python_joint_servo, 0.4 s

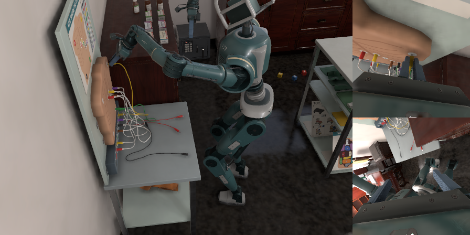R joints -25 131 53 120 -23 60 -142, 324 -87 1177, -5 60 -80, 17 -79 -59, 110. L joints 118 32 -106 78 74 -75 -112, 658 232 1164, 66 23 -72, 34 -94 1, 11. Torso joints 381. Base. Camera -22 1460 2028, 21 -71 -68, -97 -24 -4
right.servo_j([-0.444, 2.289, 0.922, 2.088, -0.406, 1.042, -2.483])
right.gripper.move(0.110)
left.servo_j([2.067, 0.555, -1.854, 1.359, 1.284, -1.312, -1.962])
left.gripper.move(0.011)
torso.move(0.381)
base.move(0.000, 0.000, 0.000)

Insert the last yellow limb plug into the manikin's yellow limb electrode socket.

right.servo_j([-0.448, 2.291, 0.922, 2.084, -0.406, 1.042, -2.485])
left.servo_j([2.057, 0.545, -1.854, 1.328, 1.280, -1.300, -1.981])
left.gripper.move(0.000)
